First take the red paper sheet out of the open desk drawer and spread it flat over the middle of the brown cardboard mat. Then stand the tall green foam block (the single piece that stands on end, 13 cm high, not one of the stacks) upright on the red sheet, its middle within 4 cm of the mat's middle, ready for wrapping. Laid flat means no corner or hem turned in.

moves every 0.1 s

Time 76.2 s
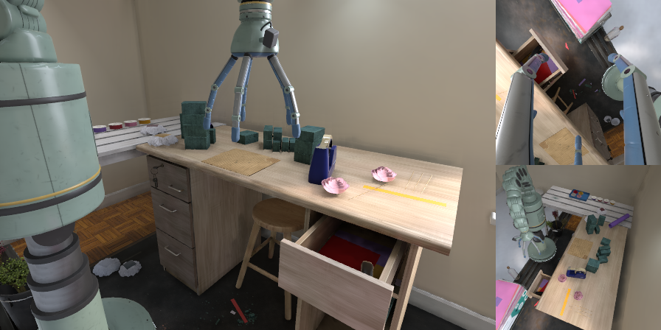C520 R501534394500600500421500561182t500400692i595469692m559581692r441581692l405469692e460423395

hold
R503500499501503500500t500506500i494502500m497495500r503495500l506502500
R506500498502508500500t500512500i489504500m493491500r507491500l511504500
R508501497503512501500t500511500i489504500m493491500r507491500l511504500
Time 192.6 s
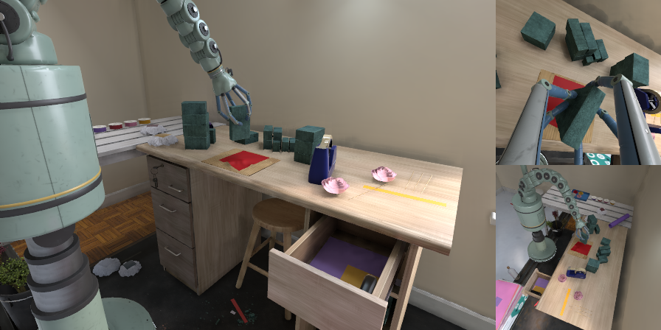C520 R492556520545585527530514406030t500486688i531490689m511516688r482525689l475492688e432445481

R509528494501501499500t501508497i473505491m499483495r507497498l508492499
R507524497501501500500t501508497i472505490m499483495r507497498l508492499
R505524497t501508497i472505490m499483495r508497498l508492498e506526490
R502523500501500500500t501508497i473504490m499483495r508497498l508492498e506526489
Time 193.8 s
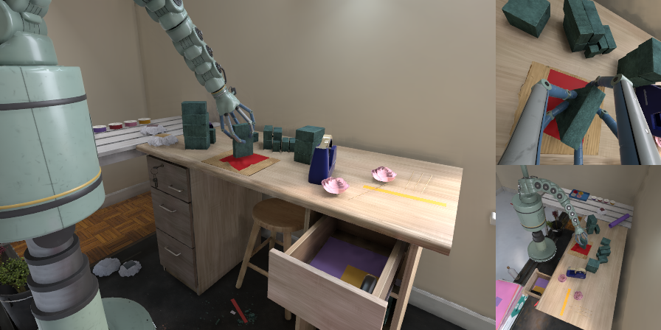C520 R495572519545585527529515406031t500486688i531490688m511516688r482525689l475492688e436463475

R500504500t501508497i473503491m499483495r509497498l508492499
R500504500t501508497i473503491m499483495r509498498l508492499e502503501
R500504501t501508497i473503491m499483495r509498498l508492498e502502502
R500504501t501508497i473503491m499483495r509498498l508492498
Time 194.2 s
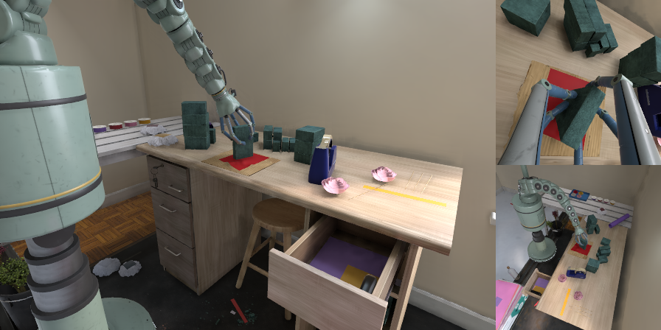C520 R495574519545585527529515406031t500486688i531490688m511516688r482525689l475492688e437465475

R500505500t501508497i473503491m499483495r509498498l508492498
R500505499t501508497i473503491m499483495r509498498l508492499
R500505500t501508497i473503491m499483495r509498498l508492499
R500505500t501508497i473503491m499483495r509498498l508492499e504510490
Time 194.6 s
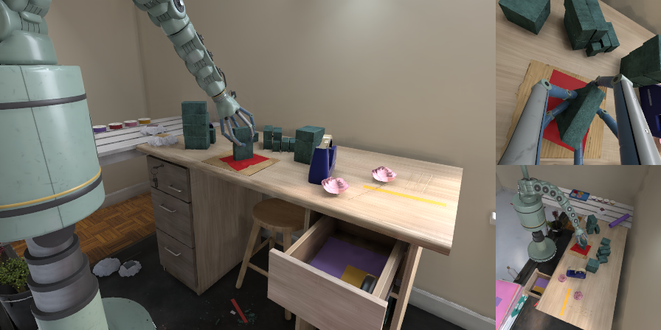C520 R495575519545585527529515406030t500486688i531490689m511516688r482525689l475492688e438467473

R500505499t501508497i474502492m499483495r509498498l507492499e505512486
R500500499t501508497i474502491m499483495r509498498l507492499e499497504
R500499500t501508497i473503491m499484495r509499498l507491499e498494508
Rt501508497i471503490m499484495r509499498l507492499e499498502
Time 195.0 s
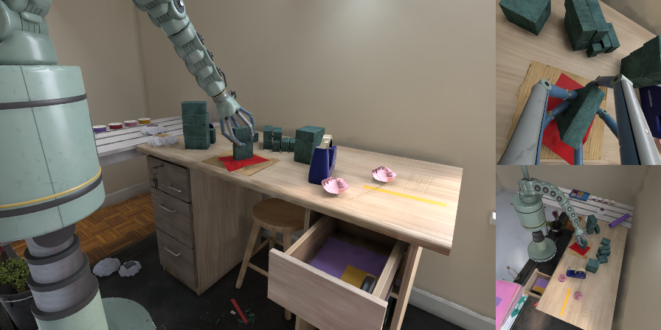C520 R495575520545585527529515406030t500486688i531490689m511516688r482525688l475492688e438467473

R500501497t501508497i471503490m499484495r509499498l507492499
Rt501508497i472503490m499484495r509499498l507492498
Rt501508497i473503490m499484495r509499498l507492498
R500500499t501508497i473503491m499483495r510499499l507492499
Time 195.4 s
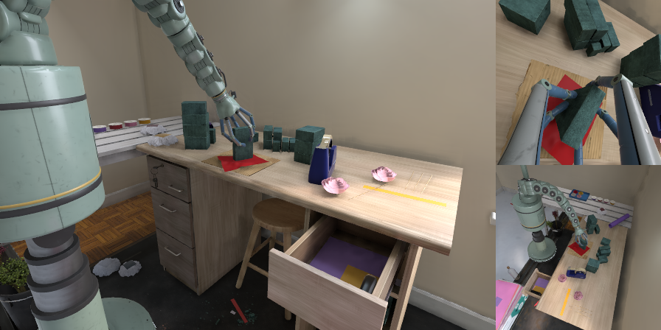C520 R495575519545585528529515406030t500486688i531490688m511516688r482525688l475492687e438467473

Rt501508497i473503490m499483495r510499498l507492499
Rt501508497i472503490m499483495r510499498l507492499
Rt501508497i472503490m499483495r510499498l507492499
Rt501508497i473503491m499483495r510499498l507492499
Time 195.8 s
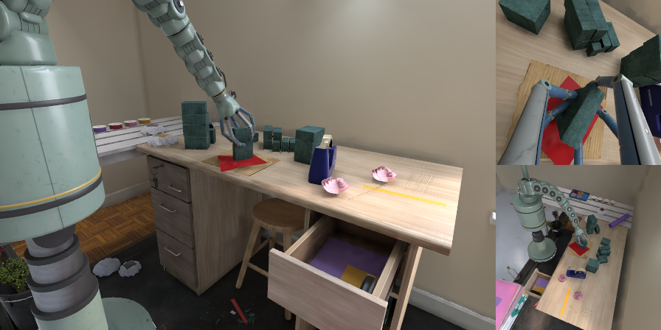C520 R495575519545585527529515406030t500486688i531490688m511516688r482525688l475492688e438467473

Rt501508497i473503491m499483495r510499498l507492499
Rt501506498i481502494m498489497r507499499l504496499
R500501499t500502500i494501499m500497500r502500500l501498500
Rt500499500i501500500m500501500r500501500l499500500
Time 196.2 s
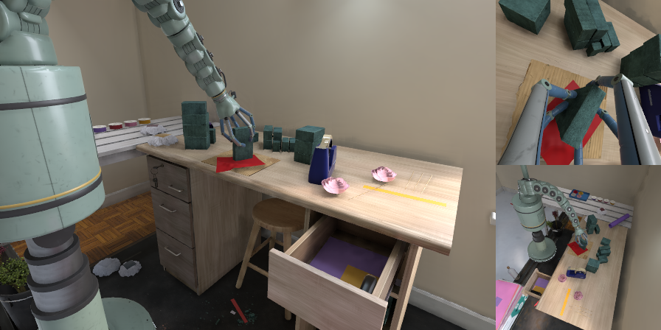C520 R495575519545585527529515406032t500485688i532489689m512516689r482525688l475492688e438467473

Rt500499500m501501500r499501500l499500500
Rt500498500i501500500r499502500l498499500
Rt500498500i501500500m501501500r499502500l497499500
Rt500490501i506498501m505507501r496506501l492497502
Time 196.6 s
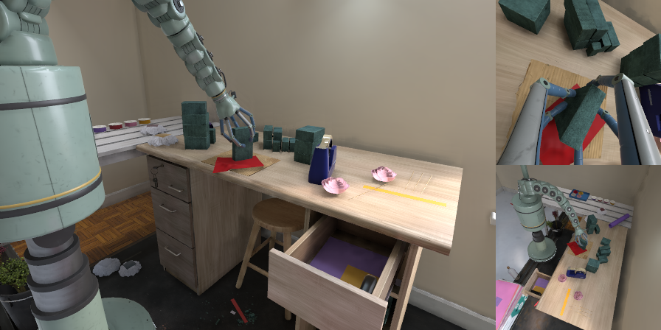C520 R495575519545585527529515405038t500481688i534489689m514519689r480528689l471491688e438467473

Rt500476502i513496502m511516502r490513502l483494503
Rt500472502i518494502m514519502r485520502l475492503
Rt500476501i520494501m513518501r487518501l478493501
Rt500484501i516495501m509513501r491512501l486495501
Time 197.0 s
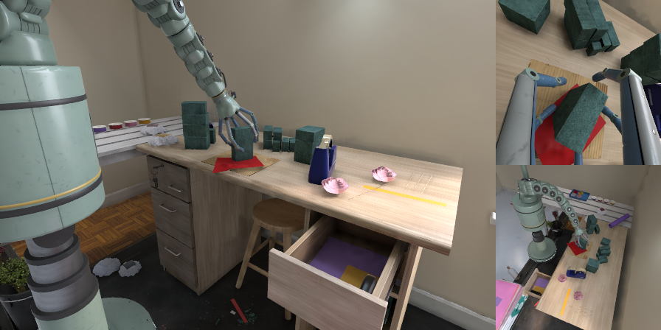C520 R495575519545585527529515405094t500450691i555482691m529540691r465549691l446482691e438468472

Ri508497500r497504501l496499500
Ri502499500r501499500l501500500
Ri498501500r502497500l503501500
Rt500495500i502499500m504505499r499501500l498499500
Rt500489500i508497500m507509499r495507500l492497500
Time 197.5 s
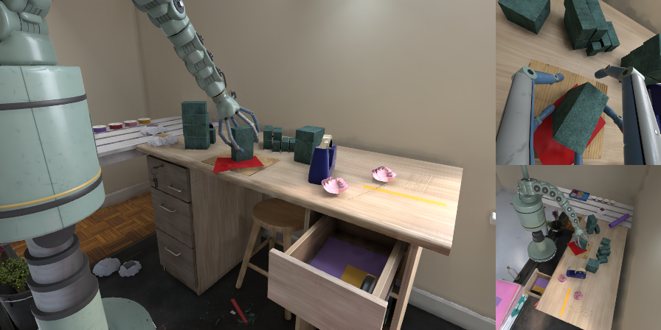C520 R495575519545585527529515406104t500443691i559481692m533546692r464550691l445482691e438468472

Rt500485500i514496500m509513500r492512500l486496500
Rt500483500i516495500m510514500r490514500l484495500
Rt500483500i516495500m510514500r490514500l484495500
Ri509497500r494508500
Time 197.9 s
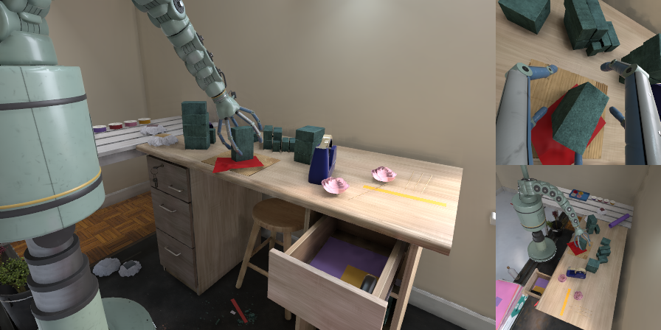C520 R495575519545585527529515406145t500421692i578475692m546563692r452566692l426476692e438468472

Rt500494500i503499500r498502500
Rt500499500i498501500
hold
hold
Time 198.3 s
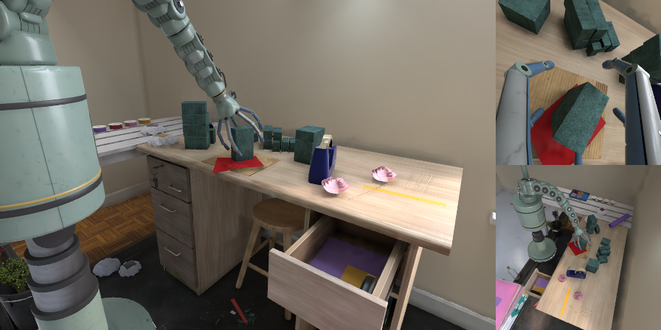C520 R495575519545585527529515406155t500416692i580474692m549567691r450568692l421474691e438468472

R500499499
R497494498e494489509
R493488496
R490480496
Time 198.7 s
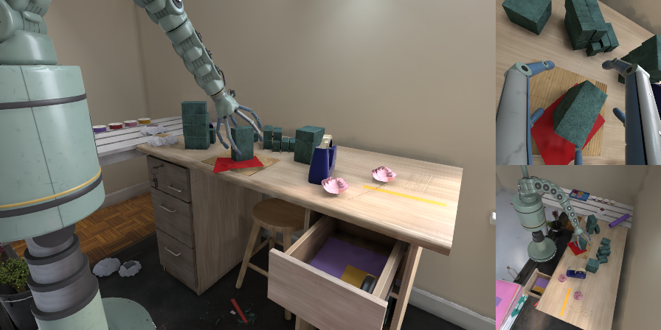C520 R493573518545585528529515406155t500416692i580474692m549567691r451568692l421474691e436463475

R490476493
R487476493
R487476494
R487476493
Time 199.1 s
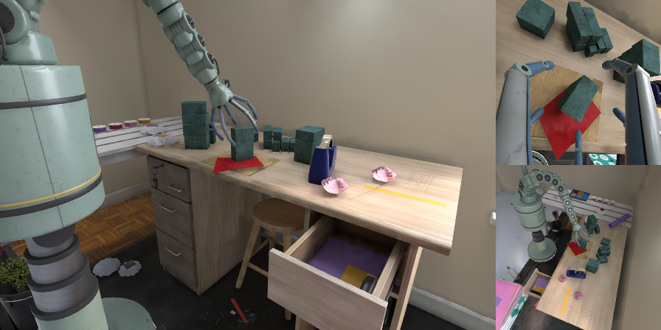C520 R489563515545585528529516406155t500416692i580474692m549567691r451568692l421474691e429451480

R488475494
R488476491
R489474490e492471494
R489472487e494469489
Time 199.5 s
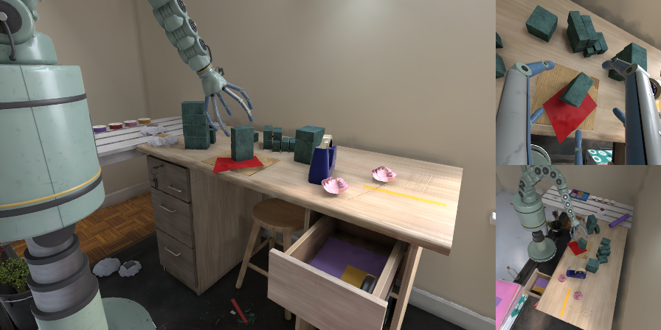C520 R483552511545584528529516406155t500416692i580474692m549567691r451568692l421474691e424440479

R490472486e494470486
R492475487e494474486
R495482489e496481489
R498490495e499490494
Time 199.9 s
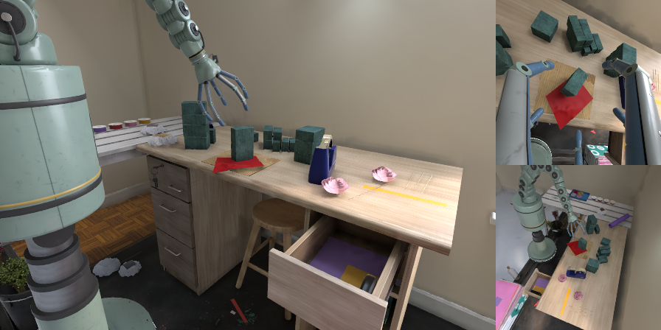C520 R480542505545585528529516406155t500416692i580474692m549567691r451568692l421474691e422429473

hold
R500500500
hold
hold
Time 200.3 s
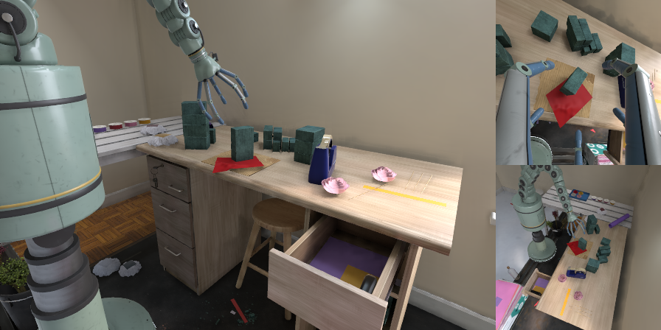C520 R480541505545585528529515406155t500416692i580474692m549567691r451568692l421474691e422428472

hold
R503503504498498503500t500504500i498501500m498497500r502498500l503501500
R507505507495496505500t500509500i493502500m495493500r505493500l509503500
R510505510494495507500t500512500i490503500m493490500r507491500l512504500
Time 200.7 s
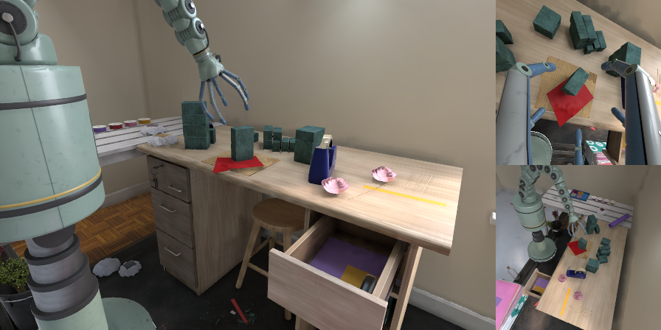C520 R481543507540588525532512406143t500423692i575476692m545562691r454564692l427476691e426428472

R509505510494495508500i490503500m494491500r507491500l510503500
R510505510494495508500t500505500i496501500m497496500r503496500
R510507509493495507500t500503500i496501500m498498500r502497500
R509506509493495507500t500496500i495501500m497495500r503496500l505502500
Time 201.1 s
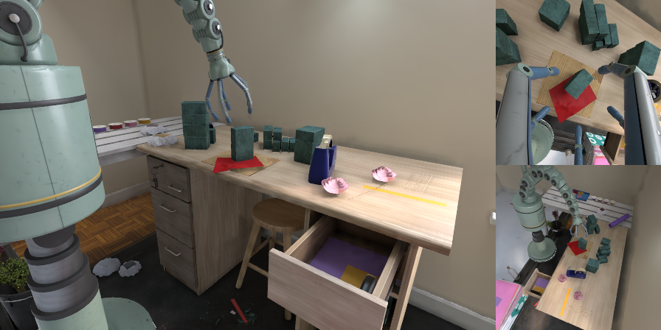C520 R484546510527595518538507408127t500430692i567478692m541556691r459557692l434479691e439431471

R509506510493495507500t500502500i487504500m492489500r508489500l512504500
R510507510493495507500t500502500i499500500m500501500r500499500l499500500
R510508510493495507500r498503500
R509513509494495507500
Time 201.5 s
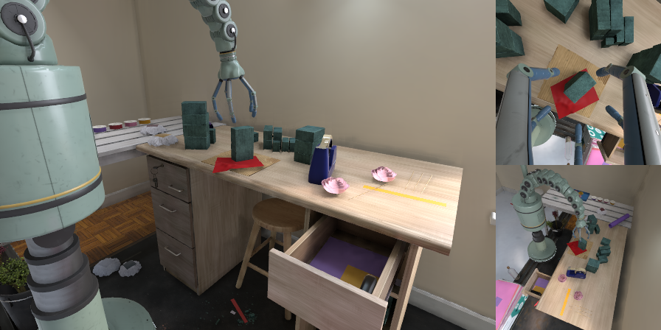C520 R488549514514599510544503410123t500431692i564479692m540555691r460554692l436479691e444440476

R509518510494495506500
R507522508496496503500
R504526506
R503527502
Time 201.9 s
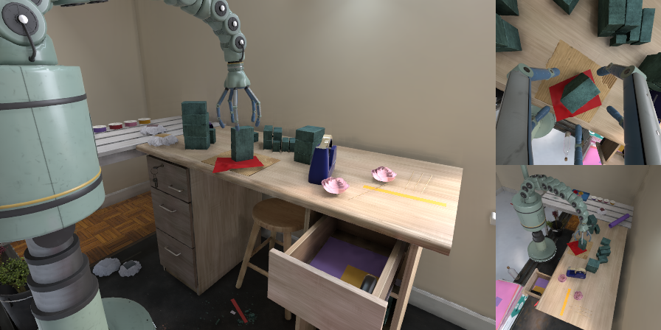C520 R490559516509599505548500412124t500431692i565479692m540555691r460555692l435479691e447454484

R503527502
R502526501500500500500
R502521501
R501512501
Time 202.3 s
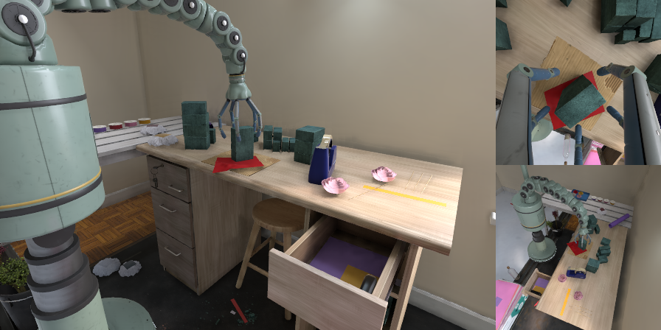C520 R491569517508600505548500412125t500431692i565479692m540555691r460555692l435479691e448463485

hold
hold
Rt500505500i498501500m498497500r501498500l503501500
Rt500510500i493502500m495493500r505493500l508503500
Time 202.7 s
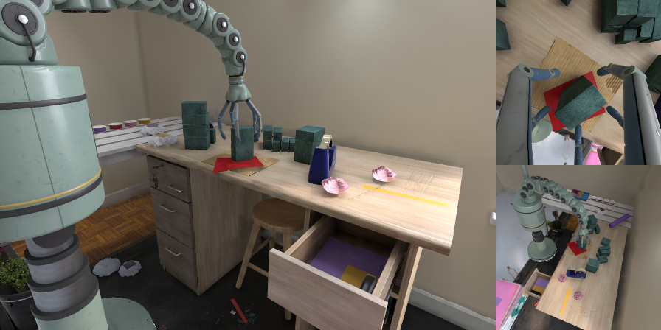C520 R491569517509599505548500412121t500434692i564479692m539554691r460555692l436479691e448464485

Rt500512500i489503500m493490500r507491500l512504500
Ri489504500m493490500r507490500l512504500
Rt500504500i489504500m493490500r507490500l512504500
Rt500503500i489504500m493490500r507490500l511504500
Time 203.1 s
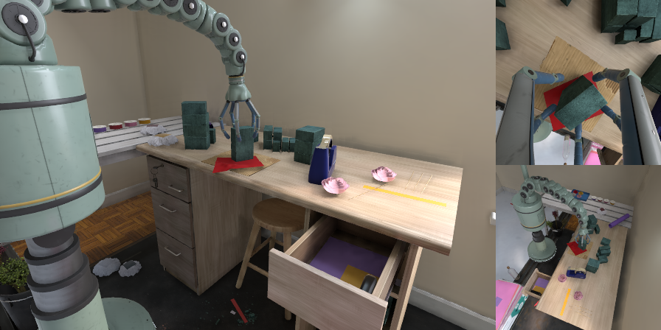C520 R491569517509599505548500412093t500444692i550484692m530541691r470542692l451484691e448464485

Rt500504500i489504500m493490500r507490500l511504500
Rt500509500i488504500m493490500r507490500l511504500
Rt500512500i500500499m493490500r507490500l499500500
Rt500512500i501500499m493490500r507490500
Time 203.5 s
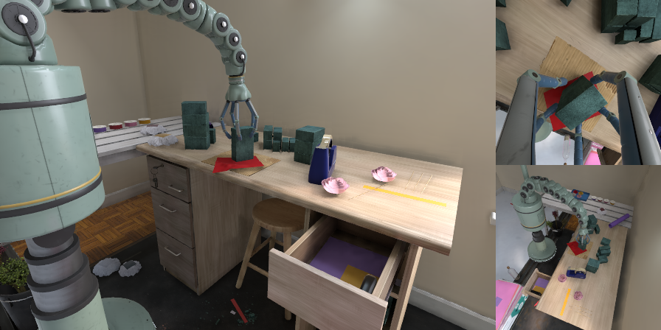C520 R491569517509599505548500412069t500454692i546485692m522531691r477531692l455485692e448464485

Rt500512500m493490500r504494500
Rt500512500m493490500r499502500
Rt500513500m493490500
Rt500513500m494491500
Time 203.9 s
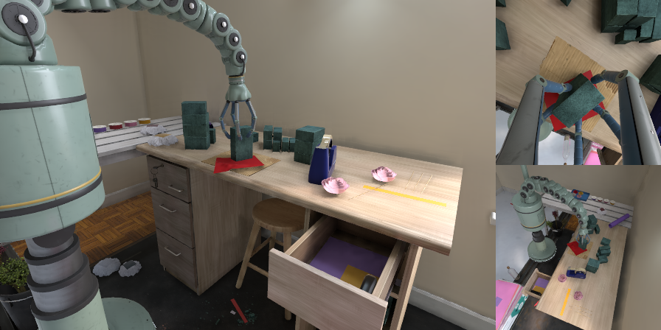C520 R491569517509599505548500412049t500469692i547485691m515520692r478530692l453485692e448464485

Rt500502499i496501500m498497498r504495499l505501499
Rt500505497i489504499m493490495r509488497l512504498
Rt500510495i482506497m488484492r512483495l519507497
Rt500512496i482506497m488484493r510486495l520507497
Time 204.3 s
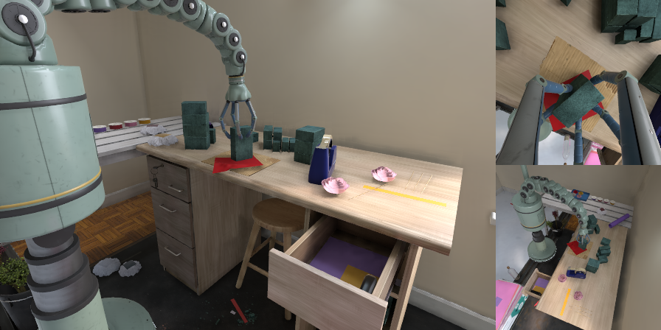C520 R491569517509599505548500412040t500471691i545485691m513518691r485521690l455485691e448464485

Rt500512496r507490496
Rm490487494r505493497l520507496
Rr504494498
R500495500i483505497r503495499
R500490500
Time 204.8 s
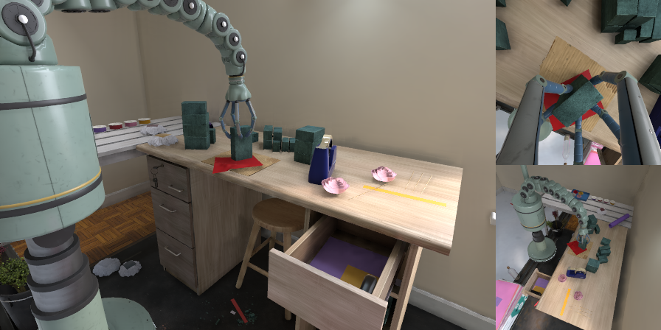C520 R491568517509599505548500412036t500471691i544486691m512517691r486520689l455485691e448463485

R501486499i483504497r503494498
R502485498i484504497r503494498l520506497
R502489499i484504497r503494498l520505497
Ri484503497r503494498l520505497
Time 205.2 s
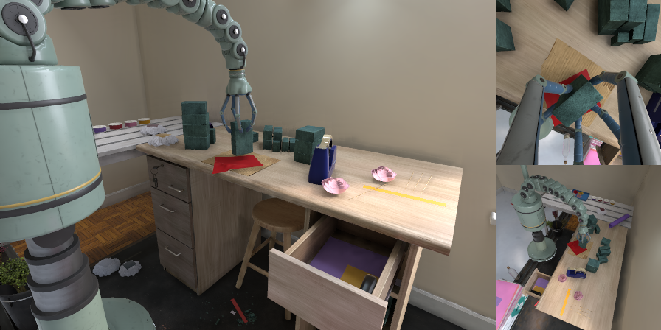C520 R491563516509599506548501412036t500471691i543486691m512517690r486520689l455486691e448459484

Ri484503497m492488495r503494498l520505496
Ri484503497m492488495r503493498l520505496
Ri484503497m492488495r502493498l520505496
R504498496i484502498m492488495r502493498l520504497
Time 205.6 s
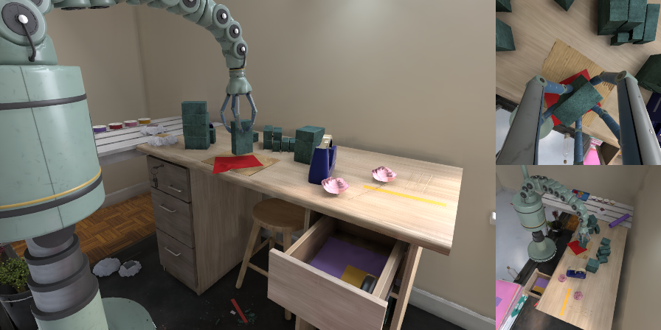C520 R491563516509599505548500412036t500471691i543486691m512517691r486520689l456486691e448459484

R510495488i484502498m492487495r502493498l520504497
R517494480i484502497m492488495r502493498l520504496
R521496474i484502497m492488495r502493498l520504496
R524499470i484502497m492488495r502493498l520504496
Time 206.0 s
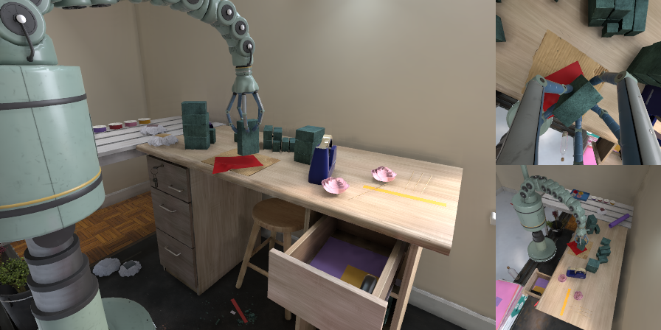C520 R499561507509599505548501412036t500472691i543486691m512517691r486520689l456486691e452458479

R525500468i484502497r502493498l520504496
R526500467i484502497m492488495r502493498l520503496
R525500467t500512496i484501497m493488495r501493498l520503496
R524501466i484501497m493488495r501493498l520503496
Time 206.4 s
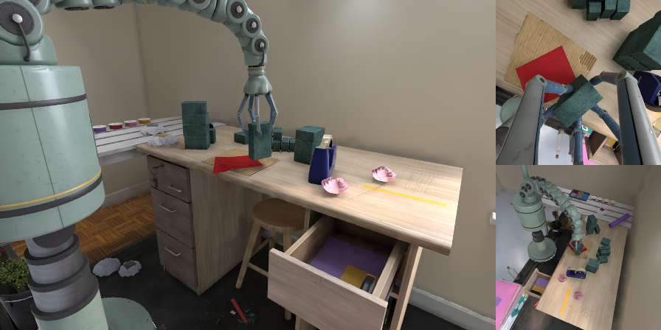C520 R510561494509599506548501412036t500472691i543486691m512517691r486520689l456486691e460459470

R524502466i484501497m493488495r501493498l519503496
R522504470i484501497m493488495r501493498l520503496
R520506476i483501497m493488495r501493498l519503496
R515510482i483501497m493488495r501493498l519503496
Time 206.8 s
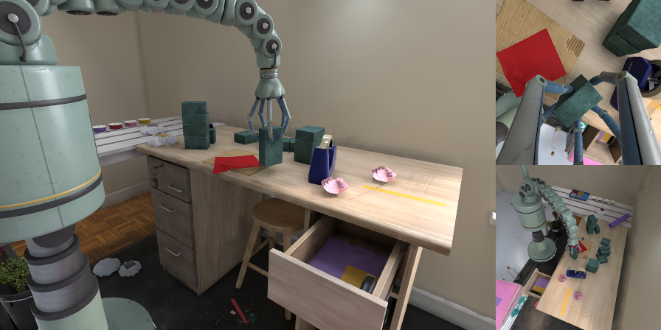C520 R519563482509599505548501412036t500472690i543486691m512517691r486520689l456486691e466464462

R511512487i483501497m493488495r501493498l520503496
R507514491i483501497m493488495r501494498l520503496
R505514495i483501497m493488495r501494498l519503496
R504510498i483501497m493488495r500493498l519503496
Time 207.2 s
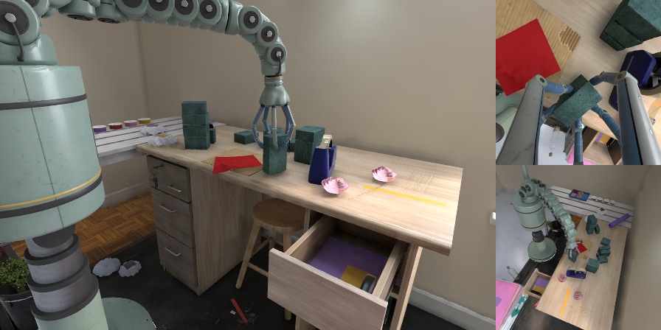C520 R522568478508600505548500412036t500472690i543486691m512517691r486520689l456486691e468471460

R502505499i483501498m494489496r500494499l519502497
Ri483500497m494489495r500494499l520503497
Ri483500497m494489496r500494499l520502497
Rt500512496i483500497m494488495r500493498l521503496
R500501500i483500497m493488495r500493498l520503496
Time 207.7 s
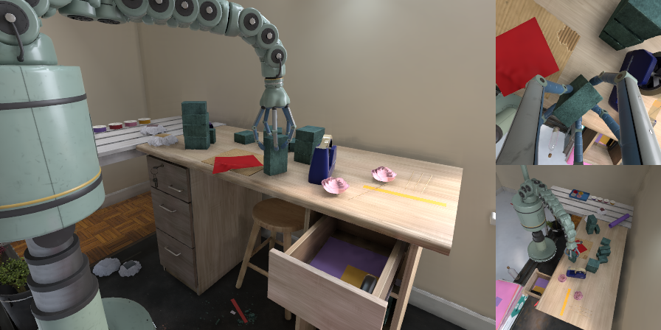C520 R522569478509599505548500412037t500472690i543486691m512517691r485520690l456486691e469472460

R500502500i483500497m494488495r500493498l520502496
R500503500i483500497m494489496r500493499l520502497
R500503500i483500497m494489496r500494499l520502497
R500503500i483500497m494489496r500494499l520502497
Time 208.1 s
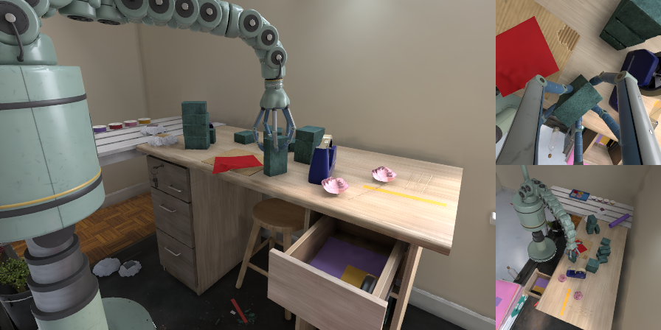C520 R522570478509599505548500412037t500472690i543486691m512517691r485520690l456486691e469473460

R500503500t500513496i483500497m494489495r500493498l520502496
R500505500i483500497m494489496r500493499l520502497
R500500500t500512497i483500497m494489496r500493499l519502497
Rt500511497i483500497m494489496r500494499l519502497
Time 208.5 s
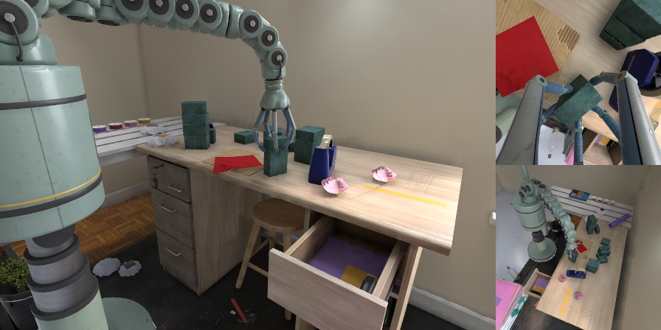C520 R522570478509599505548501412037t500472690i543486691m512517691r485520690l456486691e469474459

Rt500512497i483500497m494489496r500493499l520502497
Ri483500497m494489496r499493498l520502496
Ri483500497m494489496r499493498l521502496
Ri483500497m494489496r499493498l520502496
Rt500507498i491500499m497494498r500496500l511501499
Rt500501500i499500500m500499500r500499500l501500500
Rt500499500i501500500m500501500r500501500l499500500
Rt500499500i501500500m501501500r499501500l499500500
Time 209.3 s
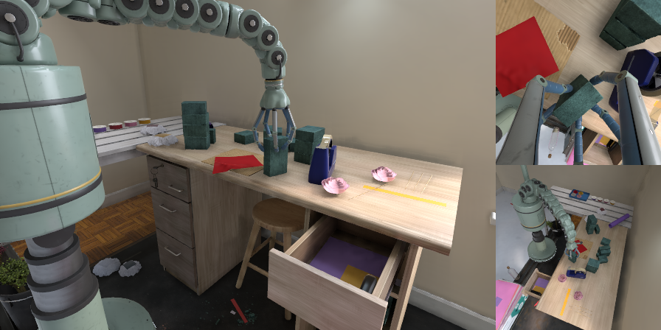C520 R522570478509599505548500412039t500470691i545485691m513518691r485521690l454485691e469473460

Rt500498500i501500500m501502500r498502500l499500500
Rt500498500i502499500m502502500r498503500l498499500
Rt500488500i507498500m507510500r492511501l492498500
R500500500t500483500i513496500m513519500r489516501l487496500
Rt500481500i516495500m515521500r487518501l484495500
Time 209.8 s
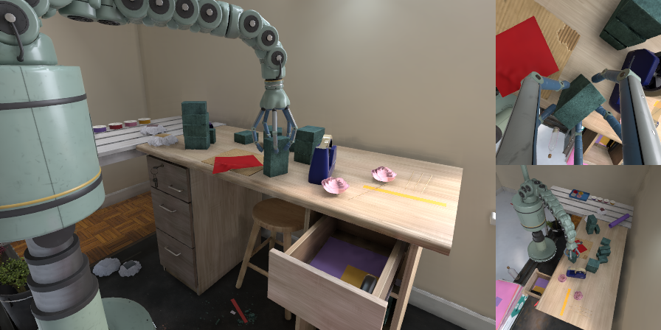C520 R522570478509599505548500412064t500458691i552483691m521528691r477531691l447483691e469473460

Rt500483500i517495500m514519500r488517500l484495500
Rt500483500i516495500m512516500r489515500l484495500
Rt500483500i516495500m511515500r489515500l484495500
Ri509497500l491497500
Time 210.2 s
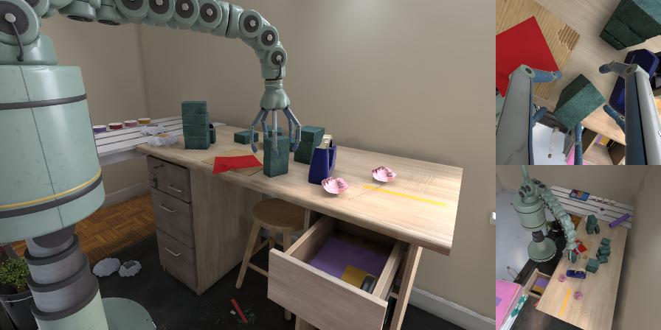C520 R522570478509599505548500412116t500435691i574476691m538552691r462552691l426476691e469473460

Ri503499500l497499500
Ri498501500l502501500
Ri497501500l503501500
R500496500i496501500l504501500
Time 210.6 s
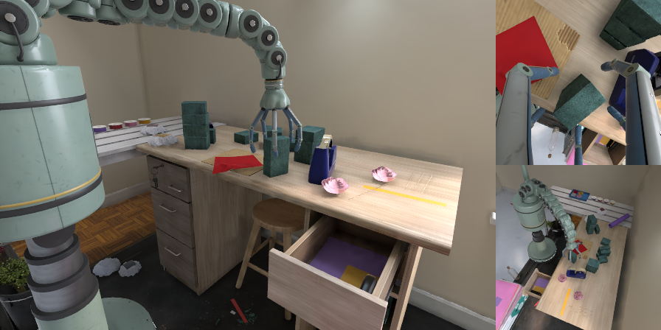C520 R522570478509599505548500412128t500430691i575475691m541557691r459557691l424475691e469473460

R499488499i496501500l504501500
R498480499i495501500l505502500
R497474499i495501500l505502500
R495471500i495501500l505501500
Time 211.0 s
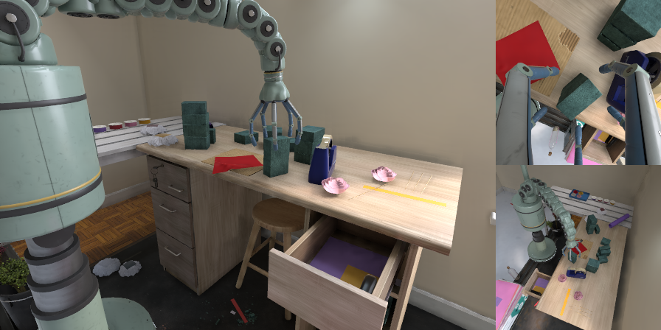C520 R522563478510599506548500412128t500430691i570477691m541557691r459557691l429477691e468466459

R491472502l504501500
R486475508499500502500
R477482515498501504500
R470489522497501505500
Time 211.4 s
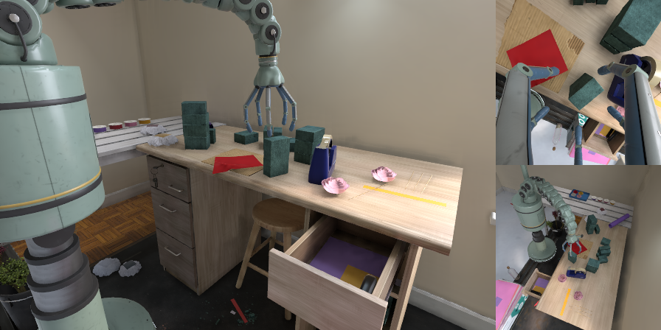C520 R515553481507600505548501412128t500430691i567478691m541557691r459557691l433478691e464455461

R466495526497500505500
R464503527497500505500
R464511527497500504500
R467518525498500503500t500504500i494502500m497495500r503495500l506502500
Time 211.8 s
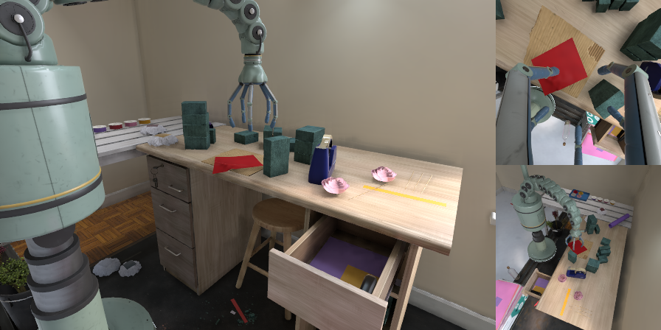C520 R500554492502600500547500412128t500430691i567478691m541557691r459557691l433478691e457452470

R470524523t500510500i489504500m493491500r507491500l511504500
R474529520t500510500i488504500m493490500r508490500l512504500
R478532517t500508500i495502500m497496500r503495500l505502500
R484532512t500505500i496501500m498497500r502497500l504501500
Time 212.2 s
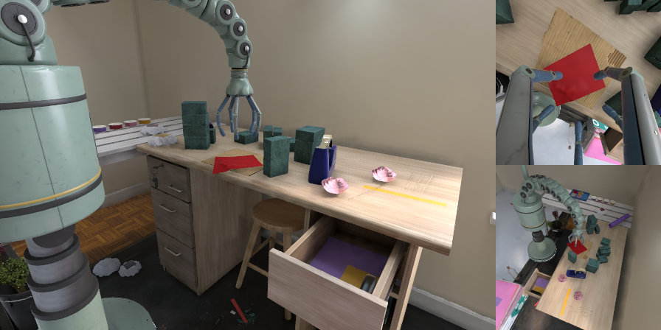C520 R488565500500600499547499412105t500440691i556482691m534547691r466547691l445482691e452457477

R492532507t500494500i497501500m498497500r502497500l503501500
R496531503t500499500i489504500m493490500r507491500l511504500
R498528501i499500500m500499500r500499500l501500500
R499521500t500505500
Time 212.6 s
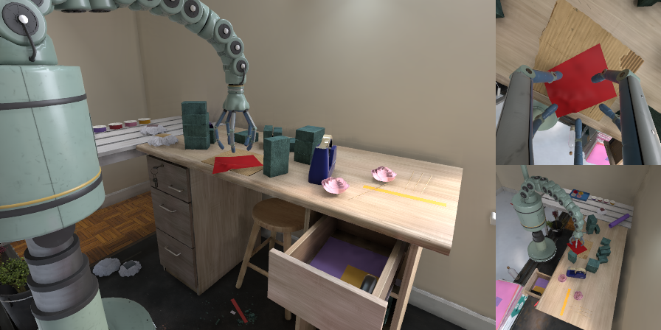C520 R486578502500600499547500412095t500440691i548484691m530541691r470541691l452484691e451468480

R500510500t500504500l495498500
hold
hold
hold
